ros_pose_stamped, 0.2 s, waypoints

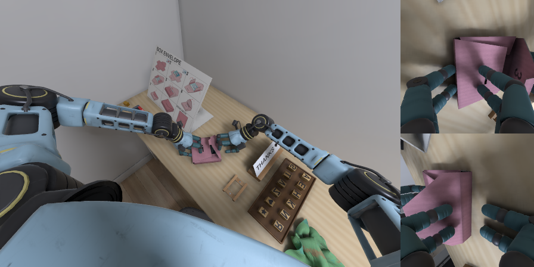R 445 29 18, -27 61 -75, 31 -68 -67, 37, tips 19 -27 111, 19 27 111, -19 26 111, -19 -26 111. L 395 141 30, 19 -43 -88, 36 -80 47, 34, tips 18 25 131, 19 -26 131, -19 -26 131, -19 25 131. Base. Camera 122 23 586, 54 18 -82, 31 -95 0
right_pose: {position: {x: 0.4454, y: 0.0292, z: 0.0183}, orientation: {x: -0.913, y: -0.198, z: 0.074, w: 0.349}}
right_gripper: {position: 0.0370}
right_thumb: {thumb_x: 0.0187, thumb_y: -0.0267, thumb_z: 0.1109}
right_index: {index_x: 0.0186, index_y: 0.0265, index_z: 0.1109}
right_middle: {middle_x: -0.0186, middle_y: 0.0264, middle_z: 0.1107}
right_ring: {ring_x: -0.0186, ring_y: -0.0263, ring_z: 0.1109}
left_pose: {position: {x: 0.3948, y: 0.1406, z: 0.0299}, orientation: {x: 0.948, y: 0.205, z: 0.051, w: 0.237}}
left_gripper: {position: 0.0343}
left_thumb: {thumb_x: 0.0182, thumb_y: 0.0249, thumb_z: 0.1312}
left_index: {index_x: 0.0186, index_y: -0.0256, index_z: 0.1311}
left_middle: {middle_x: -0.0186, middle_y: -0.0257, middle_z: 0.1312}
left_ring: {ring_x: -0.0186, ring_y: 0.0251, ring_z: 0.1314}
base: {forward: 0.0000, left: 0.0000, turn_left: 0.000}

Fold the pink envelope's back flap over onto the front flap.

right_pose: {position: {x: 0.4385, y: 0.0444, z: 0.0197}, orientation: {x: -0.922, y: -0.200, z: 0.068, w: 0.325}}
right_gripper: {position: 0.0364}
right_thumb: {thumb_x: 0.0187, thumb_y: -0.0266, thumb_z: 0.1112}
right_index: {index_x: 0.0186, index_y: 0.0265, index_z: 0.1107}
right_middle: {middle_x: -0.0186, middle_y: 0.0254, middle_z: 0.1105}
right_ring: {ring_x: -0.0186, ring_y: -0.0267, ring_z: 0.1111}
left_pose: {position: {x: 0.3936, y: 0.1417, z: 0.0305}, orientation: {x: 0.945, y: 0.205, z: 0.054, w: 0.250}}
left_gripper: {position: 0.0340}
left_thumb: {thumb_x: 0.0184, thumb_y: 0.0254, thumb_z: 0.1307}
left_index: {index_x: 0.0186, index_y: -0.0251, index_z: 0.1307}
left_middle: {middle_x: -0.0186, middle_y: -0.0246, middle_z: 0.1316}
left_ring: {ring_x: -0.0186, ring_y: 0.0250, ring_z: 0.1314}
base: {forward: 0.0001, left: -0.0001, turn_left: 0.000}
